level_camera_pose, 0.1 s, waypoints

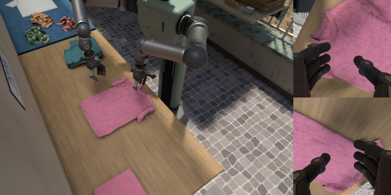R -315 918 940, 14 99 -8, 38 2 92, 42, tips 0 -31 145, 23 29 147, 0 29 147, -23 29 147. L -58 919 861, -11 99 7, -38 3 -93, 42, tips 0 31 145, 23 -29 147, 0 -29 147, -23 -29 147. Base. Camera 1898, -1 77 64, 100 1 0
R421730485514599492538502592042t500500500i500500500m500500500r500500500 L486730465489599507462503407042t500500500i500500500m500500500r500500500 B500500500

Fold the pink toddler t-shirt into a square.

R416731473510599496516502599042 L483732473492600504485503401042r500501500
